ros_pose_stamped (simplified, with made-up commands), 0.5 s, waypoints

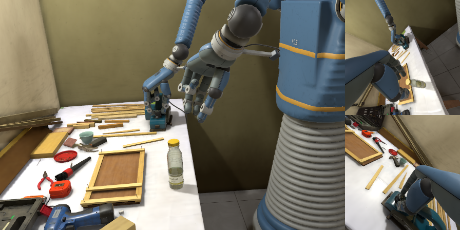R 782 -147 98, 0 -1 -100, 100 6 0, 15, tips 27 46 197, 28 103 199, 11 71 102, -19 68 91. L 683 476 298, 38 7 -92, -17 98 0, 51, tips 27 -36 198, 41 -113 200, 11 -113 200, -18 -65 107. Camera 848 1406 632, -9 -94 -34, -99 11 -7
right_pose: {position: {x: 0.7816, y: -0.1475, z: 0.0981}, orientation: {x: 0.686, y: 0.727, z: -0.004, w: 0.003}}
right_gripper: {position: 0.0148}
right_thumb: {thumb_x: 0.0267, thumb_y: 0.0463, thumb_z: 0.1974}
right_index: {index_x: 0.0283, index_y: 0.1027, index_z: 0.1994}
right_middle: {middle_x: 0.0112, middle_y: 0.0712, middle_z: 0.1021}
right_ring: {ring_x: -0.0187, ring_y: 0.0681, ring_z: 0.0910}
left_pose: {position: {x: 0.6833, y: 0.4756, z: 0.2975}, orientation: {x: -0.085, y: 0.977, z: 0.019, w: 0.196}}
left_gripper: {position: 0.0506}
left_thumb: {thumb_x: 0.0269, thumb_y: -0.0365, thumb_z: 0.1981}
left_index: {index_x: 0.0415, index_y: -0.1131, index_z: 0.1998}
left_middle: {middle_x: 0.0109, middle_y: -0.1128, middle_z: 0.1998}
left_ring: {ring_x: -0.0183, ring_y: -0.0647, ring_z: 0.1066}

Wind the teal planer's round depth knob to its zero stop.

right_pose: {position: {x: 0.7819, y: -0.1476, z: 0.0981}, orientation: {x: 0.560, y: 0.828, z: -0.003, w: 0.000}}
right_gripper: {position: 0.0141}
right_thumb: {thumb_x: 0.0268, thumb_y: 0.0455, thumb_z: 0.1973}
right_index: {index_x: 0.0282, index_y: 0.1041, index_z: 0.1995}
right_middle: {middle_x: 0.0112, middle_y: 0.0716, middle_z: 0.1018}
right_ring: {ring_x: -0.0187, ring_y: 0.0684, ring_z: 0.0908}
left_pose: {position: {x: 0.6834, y: 0.4757, z: 0.2974}, orientation: {x: -0.092, y: 0.977, z: 0.017, w: 0.194}}
left_thumb: {thumb_x: 0.0268, thumb_y: -0.0366, thumb_z: 0.1981}
left_index: {index_x: 0.0424, index_y: -0.1137, index_z: 0.1998}
left_middle: {middle_x: 0.0109, middle_y: -0.1131, middle_z: 0.1999}
left_ring: {ring_x: -0.0183, ring_y: -0.0647, ring_z: 0.1067}
